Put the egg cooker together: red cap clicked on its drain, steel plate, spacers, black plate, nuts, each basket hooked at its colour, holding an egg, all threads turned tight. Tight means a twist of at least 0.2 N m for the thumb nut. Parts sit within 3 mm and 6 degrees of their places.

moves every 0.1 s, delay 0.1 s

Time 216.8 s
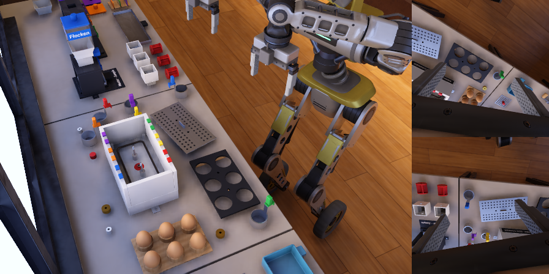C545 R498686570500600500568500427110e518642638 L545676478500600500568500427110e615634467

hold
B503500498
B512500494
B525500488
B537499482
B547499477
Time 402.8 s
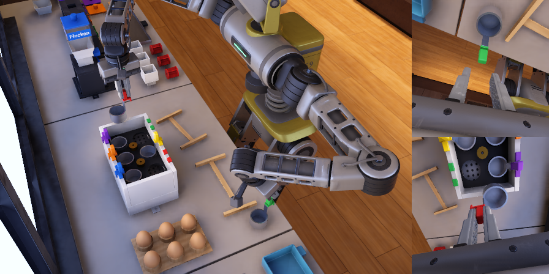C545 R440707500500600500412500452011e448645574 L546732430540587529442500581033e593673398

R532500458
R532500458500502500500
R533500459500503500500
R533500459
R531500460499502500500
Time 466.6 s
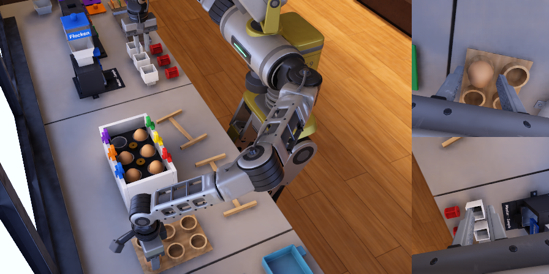C545 R445713573500600500409499459022e483669633 L465755392500600500459500591056e530671399

L500500500
L500500500500500500497
hold
L500500500500500500497
hold
L500500500500500500497
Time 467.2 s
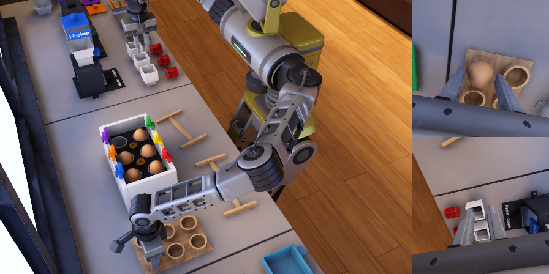C545 R445713573500600500409499459022e483669633 L465756392500600500459500591050e530671399

hold
L500500500500500500497
hold
L500500500500500500497
hold
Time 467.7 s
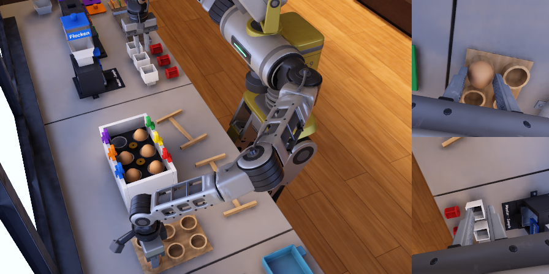C545 R445713573500600500409499459022e483669633 L465756392500600500459500591044e530671399

L500500500500500500497
hold
L500499500
L500498500
L500495500
L500493500
L500489500
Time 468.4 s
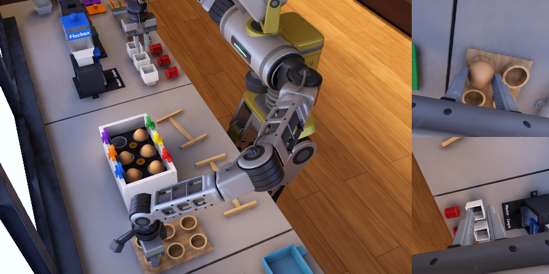C545 R445713573500600500409500459022e483669633 L465755392500600500459500591040e531670399

L500484500
L500473500
L500462500
L499454502
L498450505e505476501
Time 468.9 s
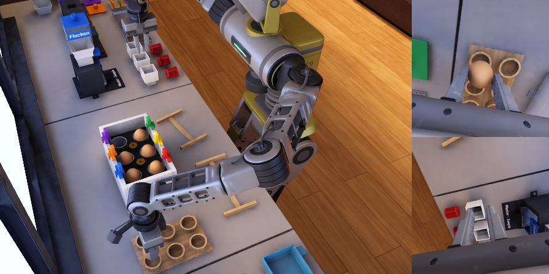C545 R445713573500600500409500459022e483669633 L465742392499600500459500591040e533665398

L496451511
L494454519
L490460528
L487469536
L484479543
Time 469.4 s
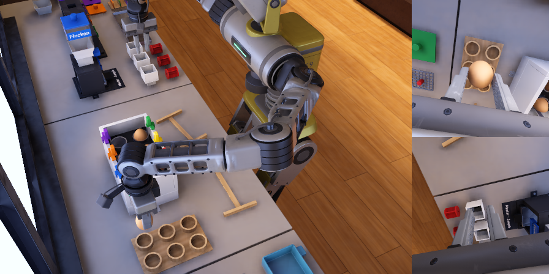C545 R445713573500600500409499459022e483670633 L462717400499600500459500591040e534653400

L483488547
L483494548e477490516
L483500548
L483502548
L482503548
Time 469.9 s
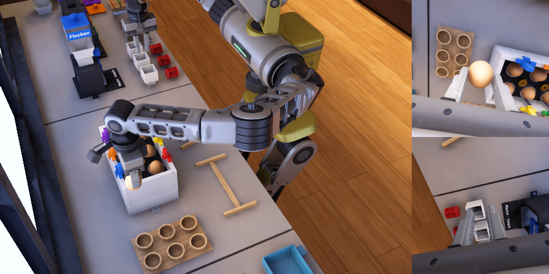C545 R445713573500600500409499459022e483669633 L453711426500600499459500591040e523648408

L482502549
L482502549
L483502548
L483502548
L483502548
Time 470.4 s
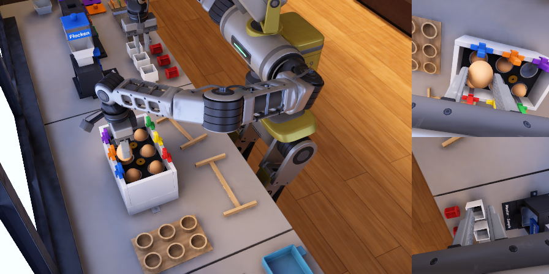C545 R445713573500600500409500459022e483669633 L444712452500600500459500591040e508648421

L483502548
L483502547
L484504544
L487511534e486506532
L492522522e490511521
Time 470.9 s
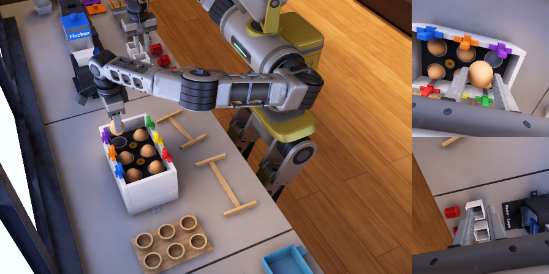C545 R445713573500600500409500459022e483669633 L434714478500600500459500591040e496651441

L496529511
L499533504
L499528500
L500519500500500500500
L500510500
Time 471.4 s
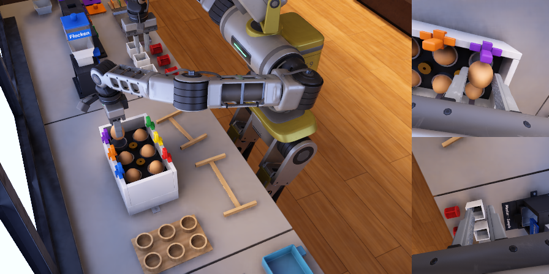C545 R445713573500600500409499459022e483670633 L432728485500600500459500591040e492659447

hold
hold
L500500499
hold
hold
L499503500
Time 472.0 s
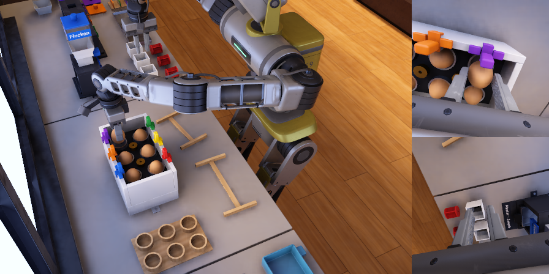C545 R445713573500600500409499459022e483670633 L432731485500600500459500591040e492660447

L498507500
L499510500
L500511500
L500511500
L500510500
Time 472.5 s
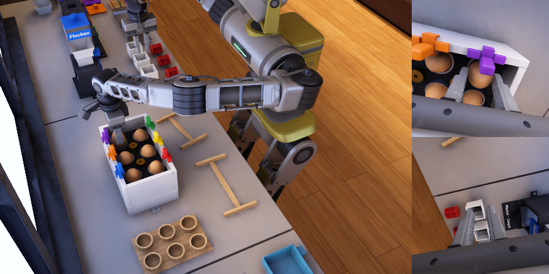C545 R445713573500600500409500459022e483670633 L432735484500600500459500591040e491663448

L500508500
L500506500
L500504500
L500502500500500500509
hold
